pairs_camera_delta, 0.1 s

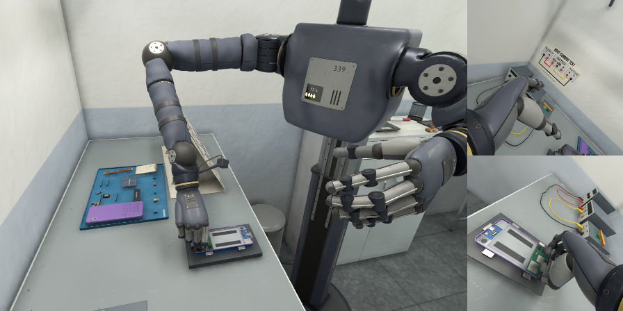R -87 219 713, -2 89 46, 30 44 -84, 10, tips 17 30 107, 18 65 108, 6 44 73, -10 41 64, -21 39 58. L 140 19 366, -90 9 43, 37 -39 84, 96, tips 15 12 123, 21 -106 124, 4 -106 125, -13 -107 122, -28 -104 102. Base. Camera 555, 5 -89 -45

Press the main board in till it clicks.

R: position x=+0 y=+0 z=+1 grip=-6 thumb thumb_x=+0 thumb_y=+4 thumb_z=+0 index index_x=+0 index_y=-4 index_z=+0 middle middle_x=+0 middle_y=+0 middle_z=+0 ring ring_x=+0 ring_y=-1 ring_z=+2 little little_x=+0 little_y=+0 little_z=+1 | L: position x=+0 y=+0 z=+0 | base forward=+0 left=+0 turn_left=+0.0
